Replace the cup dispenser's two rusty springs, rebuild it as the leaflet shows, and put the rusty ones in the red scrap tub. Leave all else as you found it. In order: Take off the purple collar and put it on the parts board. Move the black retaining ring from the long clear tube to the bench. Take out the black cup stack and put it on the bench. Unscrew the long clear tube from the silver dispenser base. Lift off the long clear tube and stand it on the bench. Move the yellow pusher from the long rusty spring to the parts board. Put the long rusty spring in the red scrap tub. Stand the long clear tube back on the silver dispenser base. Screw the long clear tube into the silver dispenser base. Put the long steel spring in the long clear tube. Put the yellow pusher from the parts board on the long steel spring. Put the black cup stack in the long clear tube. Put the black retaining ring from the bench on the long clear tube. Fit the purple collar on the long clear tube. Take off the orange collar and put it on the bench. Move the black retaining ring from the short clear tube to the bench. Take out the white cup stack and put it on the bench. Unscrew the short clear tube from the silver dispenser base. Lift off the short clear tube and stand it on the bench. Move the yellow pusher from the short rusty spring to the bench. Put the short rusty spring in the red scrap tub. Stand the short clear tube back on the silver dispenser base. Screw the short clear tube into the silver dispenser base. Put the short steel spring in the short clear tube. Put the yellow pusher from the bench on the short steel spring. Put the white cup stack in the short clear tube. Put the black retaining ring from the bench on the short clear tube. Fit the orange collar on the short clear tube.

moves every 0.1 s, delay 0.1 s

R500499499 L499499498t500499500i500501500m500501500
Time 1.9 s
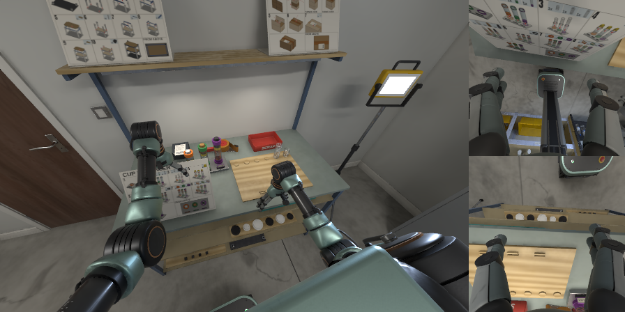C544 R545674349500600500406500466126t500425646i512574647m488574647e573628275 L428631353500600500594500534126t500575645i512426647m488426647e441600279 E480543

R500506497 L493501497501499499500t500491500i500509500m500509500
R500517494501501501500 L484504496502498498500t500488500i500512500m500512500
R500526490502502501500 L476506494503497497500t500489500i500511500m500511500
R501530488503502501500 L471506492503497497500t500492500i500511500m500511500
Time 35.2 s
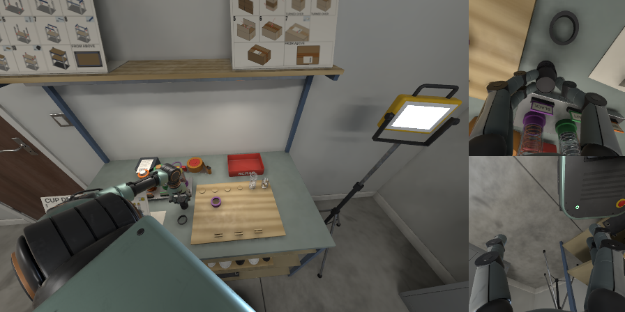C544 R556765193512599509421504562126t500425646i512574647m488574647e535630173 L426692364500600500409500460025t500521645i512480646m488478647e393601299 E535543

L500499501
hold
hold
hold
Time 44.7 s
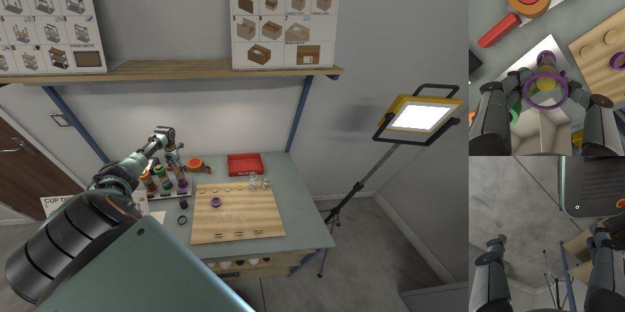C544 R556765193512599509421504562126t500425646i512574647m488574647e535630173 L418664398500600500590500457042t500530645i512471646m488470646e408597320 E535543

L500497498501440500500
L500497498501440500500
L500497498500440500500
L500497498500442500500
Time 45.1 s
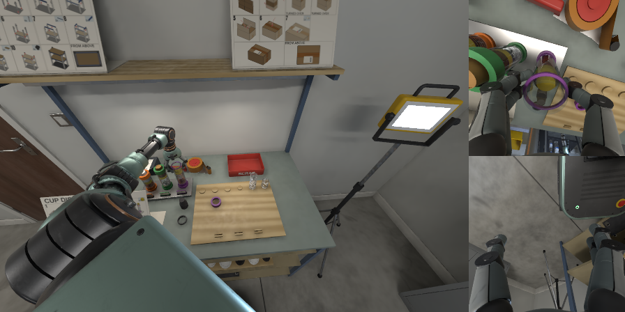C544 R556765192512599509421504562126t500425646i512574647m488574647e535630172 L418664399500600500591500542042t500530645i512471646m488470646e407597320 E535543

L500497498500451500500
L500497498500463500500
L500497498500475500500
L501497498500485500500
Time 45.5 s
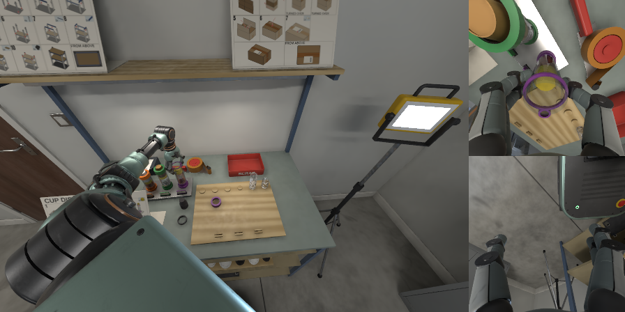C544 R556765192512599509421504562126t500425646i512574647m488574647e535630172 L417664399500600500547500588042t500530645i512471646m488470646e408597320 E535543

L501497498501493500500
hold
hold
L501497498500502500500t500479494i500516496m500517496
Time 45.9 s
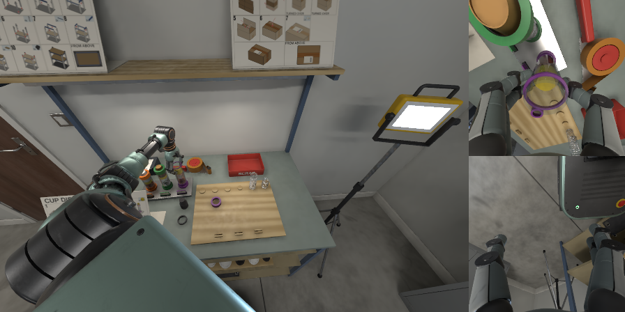C544 R557765192512599509421504562126t500425646i512574647m488574647e535630172 L417664399500600500539500592042t500530645i512471646m488470646e408597320 E535543

L501497498500504500500t500491498i500507499m500507499
L501497498500505500500t500501500i500499500m500499500
L501498498500505500500t500502500i500498500m500498500
L500498498500506500500t500503500i500497500m500497500
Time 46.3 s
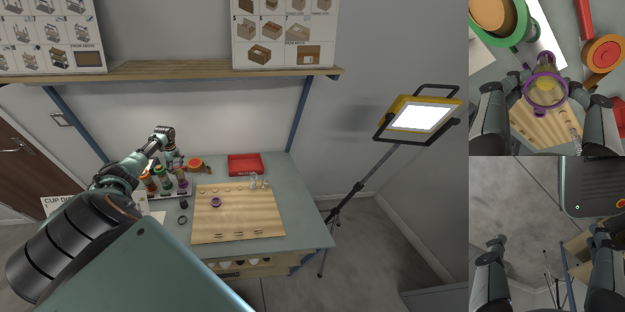C544 R557765193512599509421504562126t500425646i512574647m488574647e535630173 L417664399500600500544500590046t500532645i512469647m488469647e408597320 E535543

L500498498500510500500t500503500i500497500m500497500
L500499499500517500500
L501499499500526500500
L501499499500540500500
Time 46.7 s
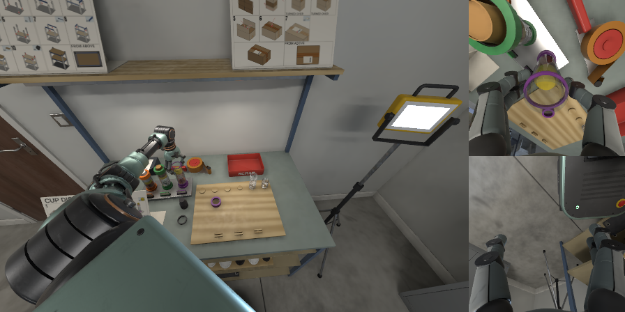C544 R556765193512599509421504562126t500425646i512574647m488574647e535630173 L417664399500600500561500580051t500535645i512466647m488466647e408597320 E535543

L501499498500552500500
L501499498500558500500t500501500
L500498498500560500500
L500498498500560500500
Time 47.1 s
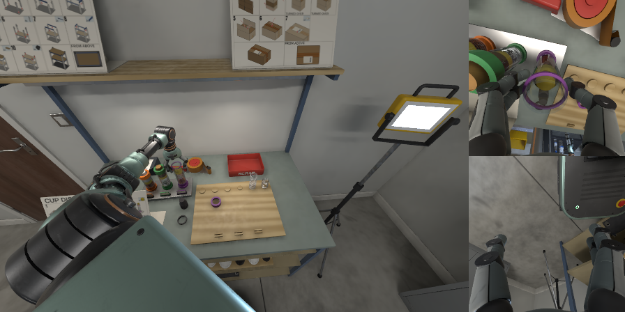C544 R556765193512599509421504562126t500425646i512574647m488574647e535630173 L418664399500600500599500516052t500535645i512466647m488466647e408597320 E535543

L500499498500560500500
L501499498500560500500
L501499498500559500500
L500499498500559500500
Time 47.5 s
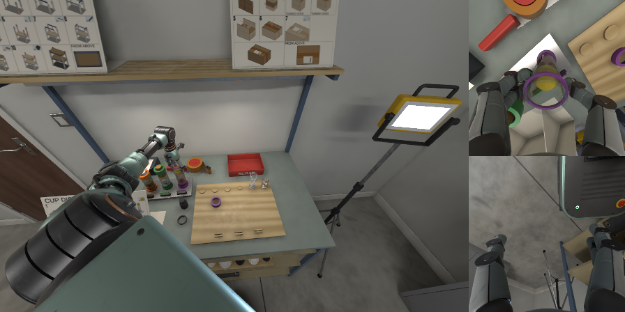C544 R556765193512599509421504562126t500425646i512574647m488574647e535630173 L418664398500600500575500434053t500536645i512466647m488466647e408597320 E535543

L500498498500559500500
L500498498500559500500
L500499498500559500500
L500499499500559500500
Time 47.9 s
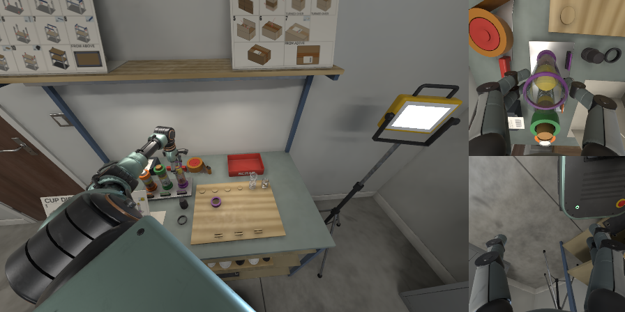C544 R556765193512599509421504562126t500425646i512574647m488574647e535630173 L417664398500600500499500400053t500536645i512466647m488466647e407597320 E535543

L500499499500560500500
L500499499500558500500
L500499499500557500500
L500498499500557500500
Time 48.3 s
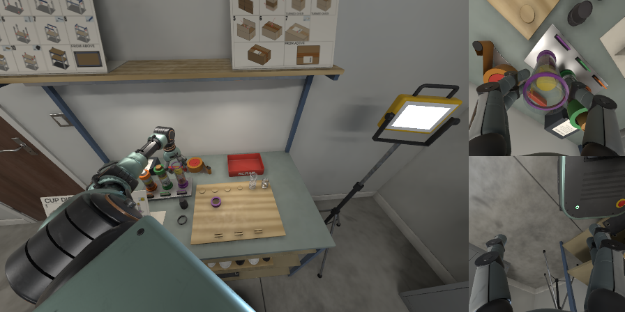C544 R556765193512599509421504562126t500425646i512574647m488574647e535630173 L417665398500600500423500436053t500536645i512466647m488466647e407597320 E535543

L500498499500556500500
L500498499500556500500
L501499499500556500500
L501499499500557500500
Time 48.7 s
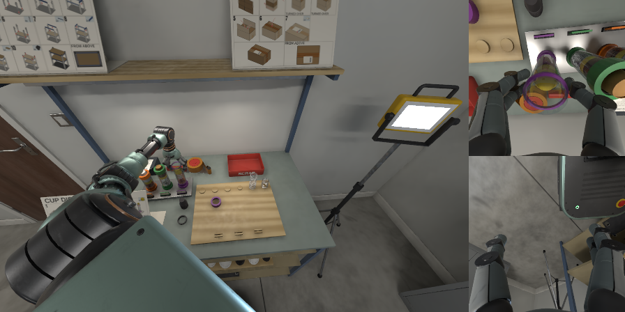C544 R556765193512599509421504562126t500425646i512574647m488574647e535630173 L417664399500600500401500513053t500536645i512466647m488466647e407596320 E535543

L501499499500557500500
L500499499501557500500
L501499499501558500500
L501498499500553501500
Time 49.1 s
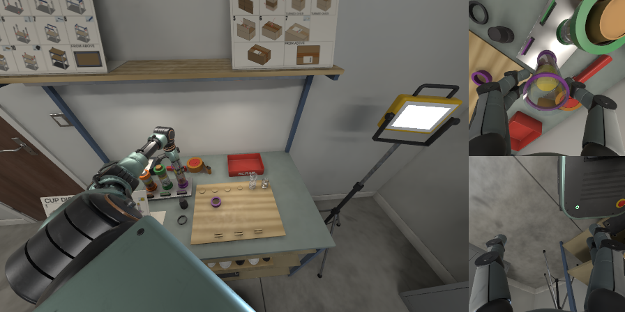C544 R556765193512599509421504562126t500425646i512574647m488574647e535630173 L417665399500600500444500583053t500536645i512466647m488466647e408597320 E535543

L501498499500539501500
L500498499500526500500
L500499499500516500500
L500499499500508500500
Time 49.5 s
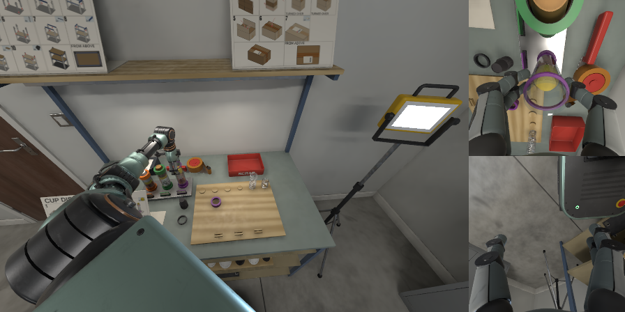C544 R556765193512599509421504562126t500425646i512574647m488574647e535630173 L417665399500600500493500600053t500536645i512466647m488466647e408597320 E535543

L501499499500503500500
hold
L501498498
hold
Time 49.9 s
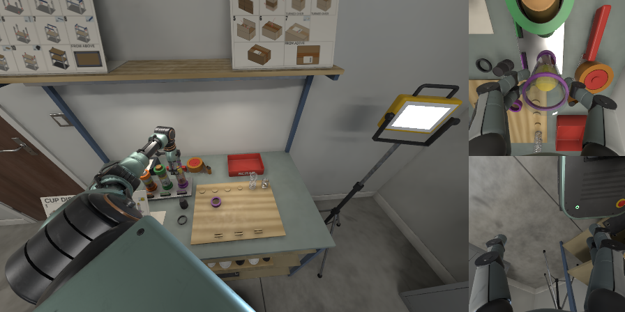C544 R556765193512599509421504562126t500425646i512574647m488574647e535630173 L417665399500600500498500600053t500536645i512466647m488466647e408597321 E535543

Lt500499500i500501500m500501500
L500499499501499500500t500491500i500509500m500509500
L500499499501497500500t500497500i500502500m500502500
L500498499500496500500t500489498i500508499m500508499
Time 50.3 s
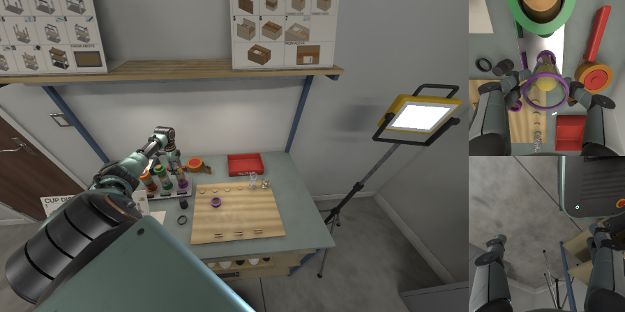C544 R556765193512599509421504562126t500425646i512574647m488574647e535630173 L417665399500600500496500600046t500532646i512469647m488469647e408597320 E535543

L501498499500495500500t500482494i500514496m500514496
L501499499500494500500t500476492i500519495m500519495
L501498498500492500500t500478493
L501498498500486500500t500477493i500519495m500520495
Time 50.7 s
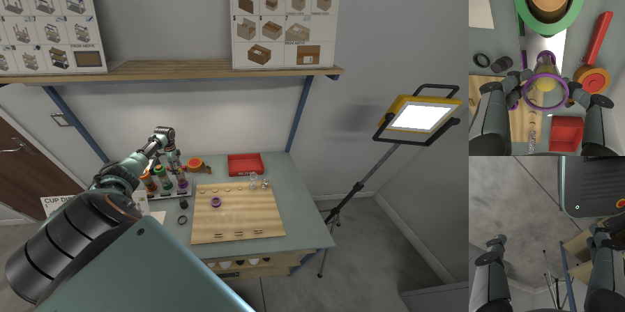C544 R556765193512599509421504562126t500425646i512574647m488574647e535630173 L417665399500600500488500599042t500530645i512471646m488470646e408597320 E535543

L500498498500478500500
L500498498500465500500
L500498498501452500500
L500498498501444500500
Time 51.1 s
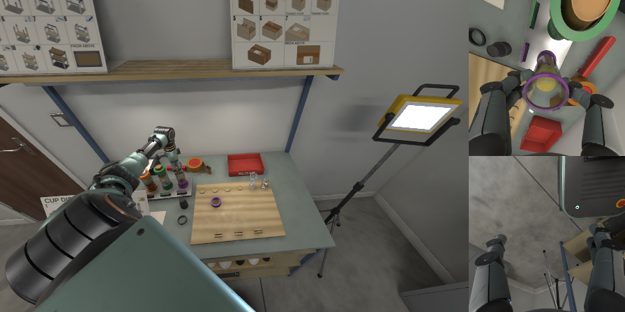C544 R556765193512599509421504562126t500425646i512574647m488574647e535630173 L417665399500600500450500586042t500530645i512471646m488470646e408597320 E535543

L500498498500443500500
L500498498500442500500
L501498498500443500500
L501498498500443500500
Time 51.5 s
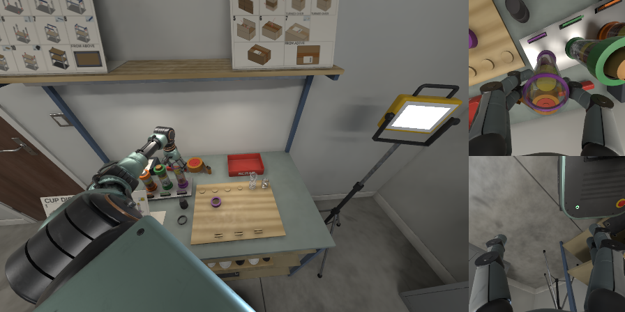C544 R556765193512599509421504562126t500425646i512574647m488574647e535630173 L417665398500600500402500521042t500530645i512471646m488470646e407597320 E535543

L501498498500444500500
L501498498500444500500
L501498498501444500500
L501498498501442500500
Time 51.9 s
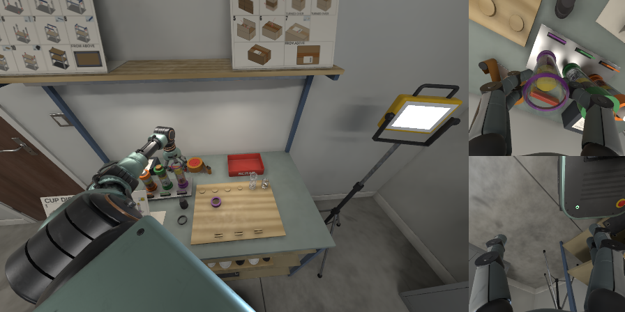C544 R556765193512599509421504562126t500425646i512574647m488574647e535630173 L417665398500600500418500443042t500530645i512471646m488470646e407597320 E535543

L501498498500441500500
L501498498500442500500
L501498499500441500500
L501498499500439500500
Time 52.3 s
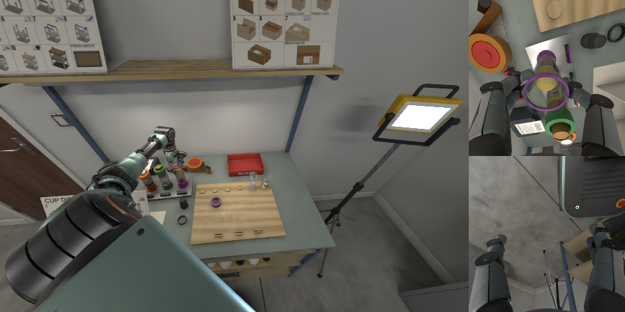C544 R556765193512599509421504562126t500425646i512574647m488574647e535630173 L417665398500600500490500401042t500530645i512471646m488470646e407597320 E535543

L501498499501440500500
L501498499501441500500
L501498499500441500500
L501498499500440499500
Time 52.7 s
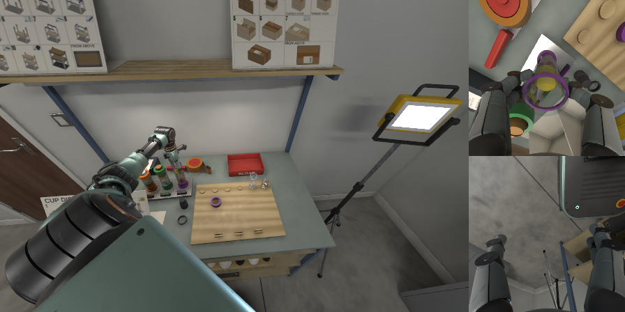C544 R556765193512599509421504562126t500425646i512574647m488574647e535630173 L418664398500600500570500429042t500530645i512471646m488470646e407597320 E535543

L501498499500441500500
L500498499500441500500
L500498499501441500500
L500498499501440500500
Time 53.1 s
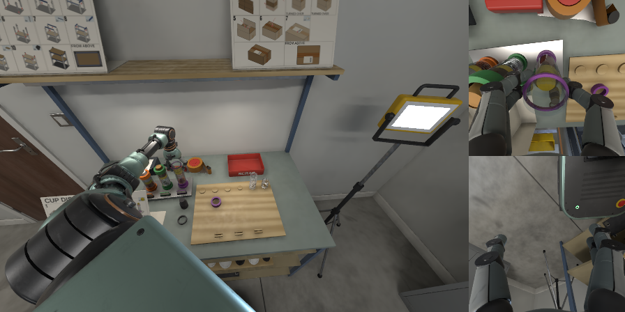C544 R556765193512599509421504562126t500425646i512574647m488574647e535630173 L418664399500600500600500508042t500530645i512471646m488470646e408597320 E535543

L500498499500440500500
L500498499500443500500
L501498499500456500500
L501498498500469500500
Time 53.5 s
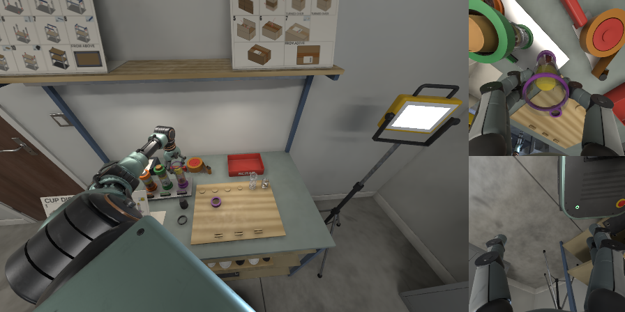C544 R556765193512599509421504562126t500425646i512574647m488574647e535630173 L417664399500600500562500579042t500530645i512471646m488470646e408597320 E535543

L501498498500480500500
L501498499500488500500
hold
hold
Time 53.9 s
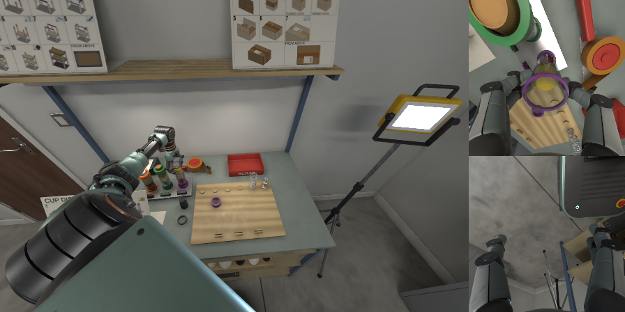C544 R557765193512599509421504562126t500425646i512574647m488574647e535630173 L418664399500600500539500592042t500530645i512471646m488470646e408597320 E535543

L501498498500502500500t500479493i500517495m500518495
L501498498500504500500t500490498i500508499m500508499
L501498499500505500500t500501500i500499500m500499500
L501498499500505500500t500502500i500498500m500498500
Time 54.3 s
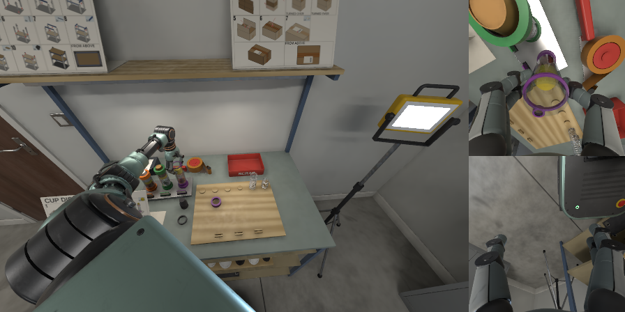C544 R557765193512599509421504562126t500425646i512574647m488574647e535630173 L418664399500600500542500591043t500531645i512470647m488470647e408597320 E535543

L501498498501507500500t500503500i500498500m500497500
L500499498501510500500t500503500i500498500m500497500
L500499499500517500500i500498500
L501499499500526500500
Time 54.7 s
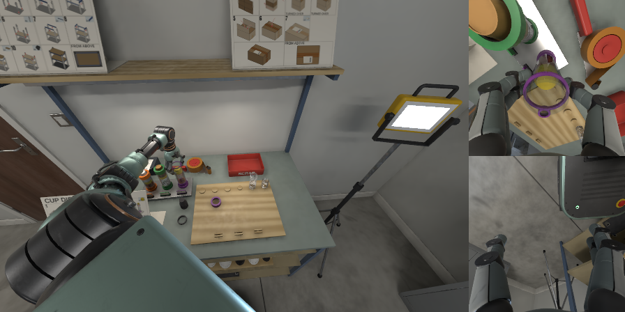C544 R556765193512599509421504562126t500425646i512574647m488574647e535630173 L417664399500600500553500585050t500534645i512467647m488466647e407596320 E535543

L501499499500540500500
L500499498500552500500t500501500i500499500
L501498498500558500500
L501498498500560501500
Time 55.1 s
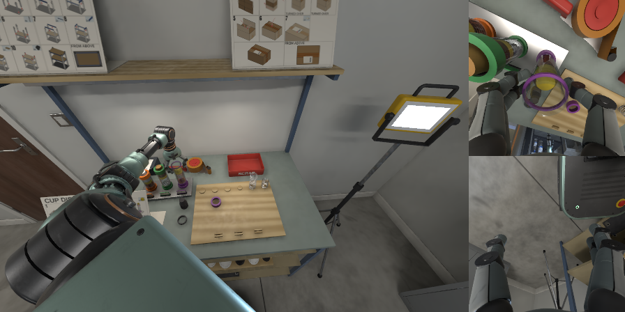C544 R556765193512599509421504562126t500425646i512574647m488574647e535630173 L418664399500600500593500537052t500535645i512466647m488466647e408597320 E535543

L501498498500559500500
L500499498500560500500
L499499498500561500500
L500499498500560500500
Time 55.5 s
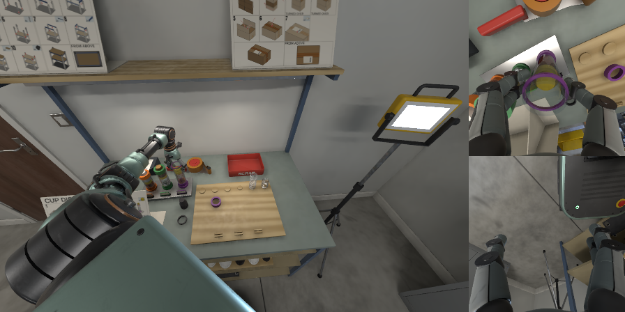C544 R556765193512599509421504562126t500425646i512574647m488574647e535630173 L418664399500600500588500452052t500535645i512466647m488466647e408597320 E535543

L501499498500559500500
L500499498500558500500
L500498498500559500500
L500498499500559500500
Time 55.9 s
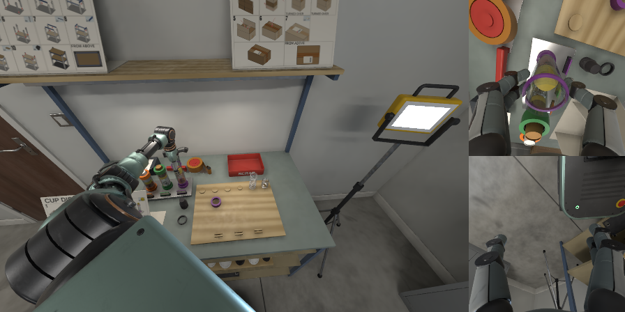C544 R556765193512599509421504562126t500425646i512574647m488574647e535630173 L417664398500600500521500402052t500535645i512466647m488466647e407597320 E535543

L500499499500560500500
L500499499500559500500
L500499498500559500500
L500499498500557500500
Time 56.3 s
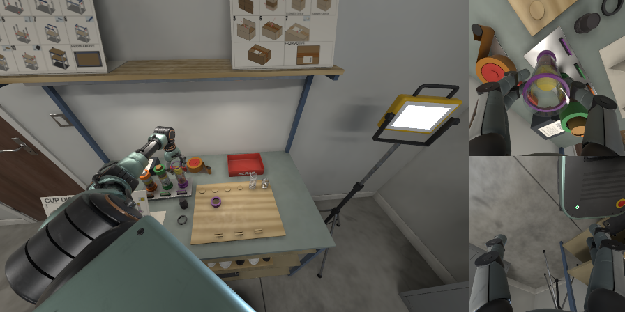C544 R556765193512599509421504562126t500425646i512574647m488574647e535630173 L417664398500600500438500421052t500535645i512466647m488466647e407597320 E535543

L500499499500557500500
L500498499500557500500
L501498499500557500500
L500499499500556500500
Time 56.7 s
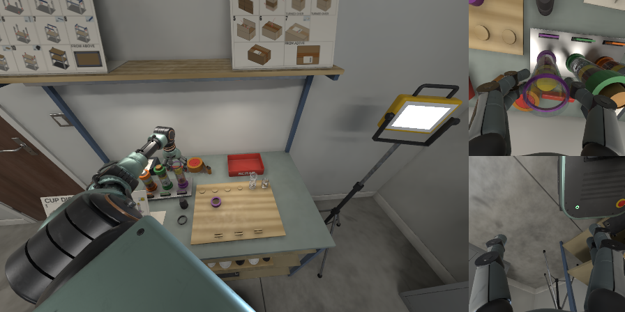C544 R556765193512599509421504562126t500425646i512574647m488574647e535630173 L417664398500600500400500493052t500535645i512466647m488466647e407597320 E535543

L500499500500558500500
L501499500500557500500
L501498499500557500500
L501499499501558500500
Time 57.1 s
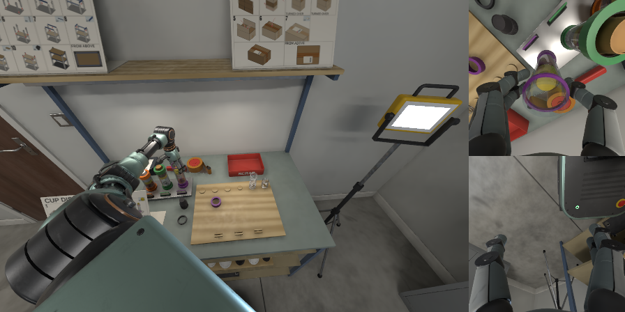C544 R556765193512599509421504562126t500425646i512574647m488574647e535630173 L417665399500600500428500569052t500535645i512466647m488466647e408597320 E535543

L501499499501551500500
L501498499500539500500
L501498499500526500500
L500499499500516500500
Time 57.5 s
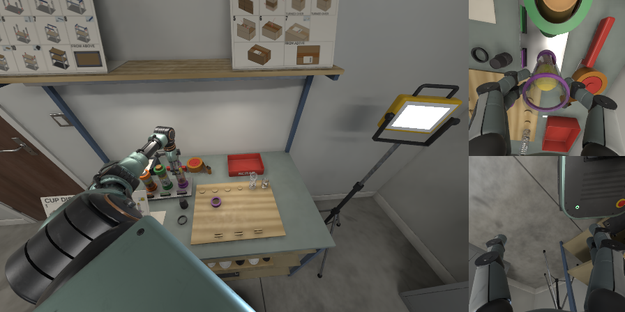C544 R556765193512599509421504562126t500425646i512574647m488574647e535630173 L417665399500600500486500599052t500535645i512466647m488466647e408597320 E535543

L500499498500509500500
hold
hold
Li500501500m500501500
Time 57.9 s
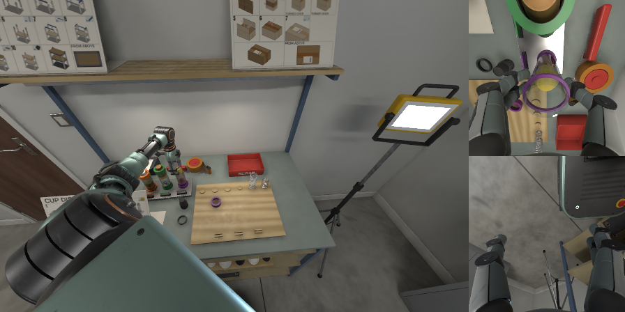C544 R556765193512599509421504562126t500425646i512574647m488574647e535630173 L417665399500600500498500600052t500535645i512466647m488466647e408597320 E535543

L501498499500498501500t500491500i500509500m500509500
L501498499500496501500t500498500i500502500m500502500
L501499499501495500500t500490498i500508498m500508498
L501499499501495500500t500482495i500514496m500514496
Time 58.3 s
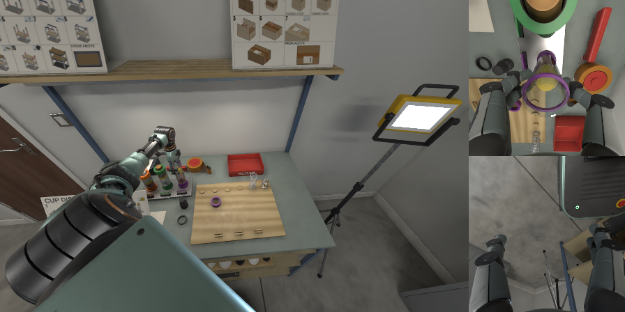C544 R556765193512599509421504562126t500425646i512574647m488574647e535630173 L417665399500600500494500600046t500532645i512469647m488469647e408597320 E535543

L500498499500494500500t500476492i500518495m500519495
L500498499500490500500m500517496
L501498498500482500500t500477492i500519495m500519495
L500498498500473500500
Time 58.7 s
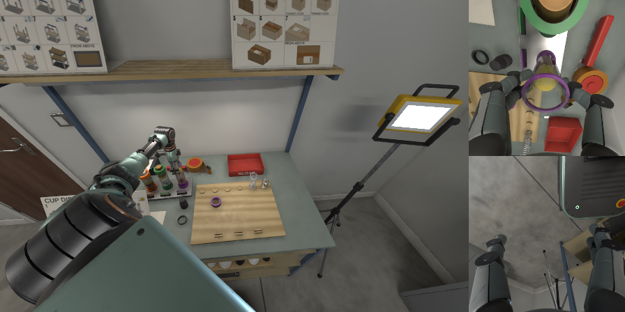C544 R556765193512599509421504562126t500425646i512574647m488574647e535630173 L417665399500600500482500598042t500529645i512471646m488470646e408597320 E535543

L500498498500460500500
L500498498500449500500
L500498498501444500500
L501498498501442500500
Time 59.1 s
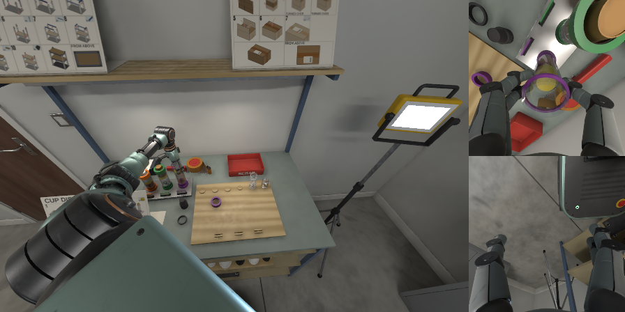C544 R556765193512599509421504562126t500425646i512574647m488574647e535630173 L417665399500600500427500569042t500530645i512471646m488471646e408597320 E535543

L501498498500443500500
L501498498500443499500
L501498498500442500500
L501498498500443500500
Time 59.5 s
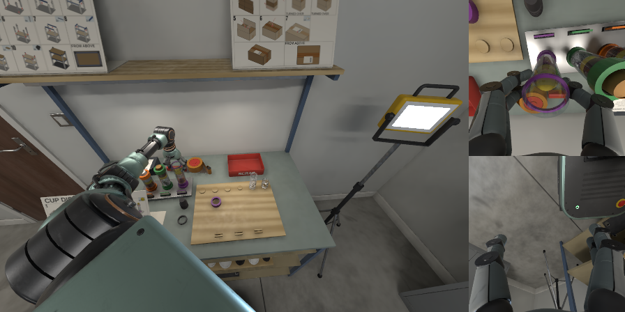C544 R556765193512599509421504562126t500425646i512574647m488574647e535630173 L417665398500600500400500492042t500530645i512471646m488471646e408597320 E535543

L501498498500444500500
L501498498500444500500
L502498498500442500500
L502498498501441500500
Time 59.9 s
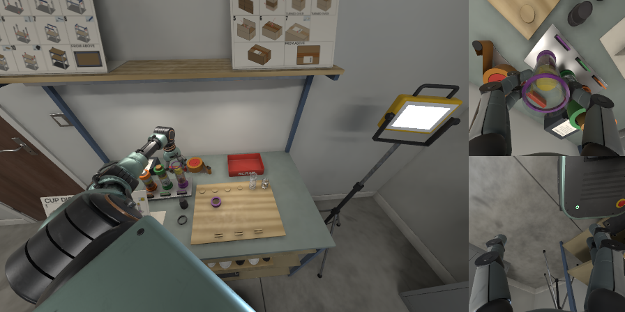C544 R556765193512599509421504562126t500425646i512574647m488574647e535630173 L417665398500600500439500421042t500530645i512471646m488471646e407597320 E535543

L502498498501441500500
L502498499500441500500
L502498499500441500500
L502498499500440500500
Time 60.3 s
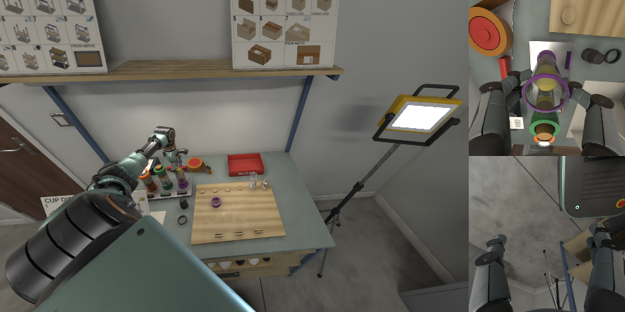C544 R557765193512599509421504562126t500425646i512574647m488574647e535630173 L418664398500600500521500402042t500530645i512471646m488471646e407597320 E535543

L501498499500440500500
L501498499500441500500
L501498499501442500500
L501498499501440500500
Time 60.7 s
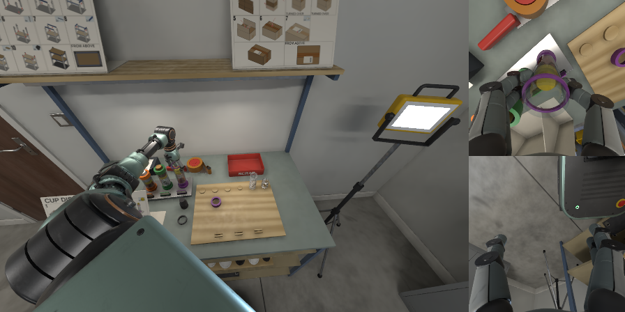C544 R556765193512599509421504562126t500425646i512574647m488574647e535630173 L418664398500600500588500453042t500529645i512471646m488471646e408597320 E535543

L501498499500440500500
L501498499500440500500
L500498499500440500500
L500498499500440500500
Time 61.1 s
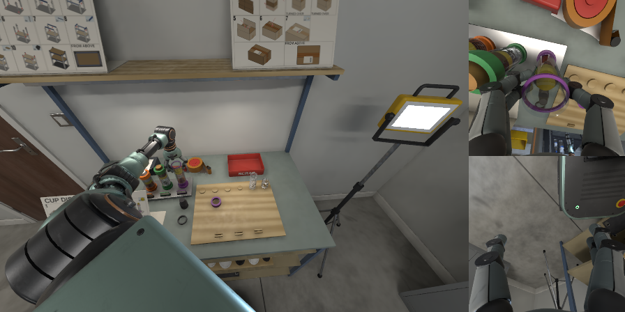C544 R557765193512599509421504562126t500425646i512574647m488574647e535630173 L418664399500600500593500537042t500529645i512471646m488471646e408597320 E535543

L500498499500447500500
L500498499501460500500
L500498499501474500500
L501498499500483500500
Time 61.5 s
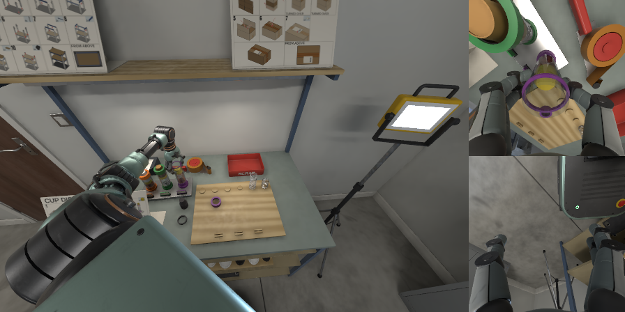C544 R556765193512599509421504562126t500425646i512574647m488574647e535630173 L417664399500600500549500587042t500530645i512471646m488471646e408597320 E535543

L501498499500491500500
hold
hold
L501498498500502500500t500484495i500514497m500513497
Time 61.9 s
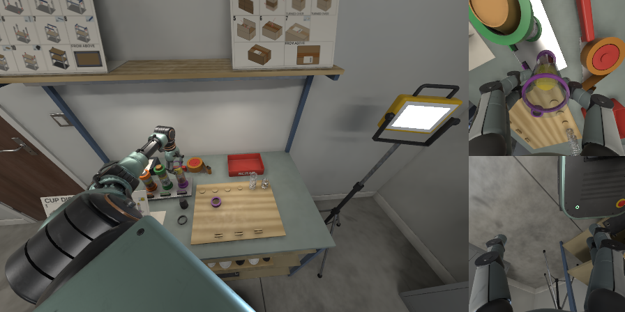C544 R556765193512599509421504562126t500425646i512574647m488574647e535630173 L418664399500600500539500592042t500530645i512471646m488471646e408597320 E535543

L501498498500504500500t500495499i500504499m500504499
L501498499500505500500t500501500i500499500m500499500
L501498499500505500500t500502500i500498500m500498500
L501498498500506500500t500503500i500497500m500497500
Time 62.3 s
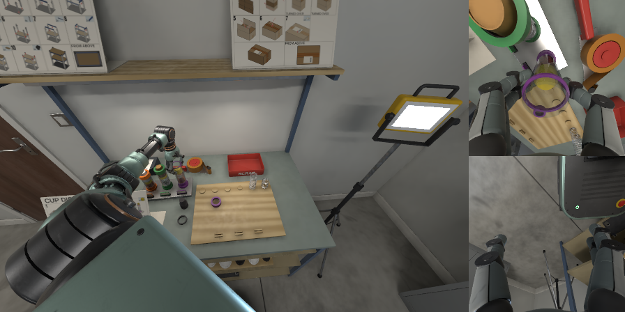C544 R556765193512599509421504562126t500425646i512574647m488574647e535630173 L418664399500600500544500590045t500531645i512469646m488469646e408597320 E535543

L500499498500509500500
L500499499500517500500m500498500
L500499499500526500500t500501500i500499500
L501499499500540500500t500502500
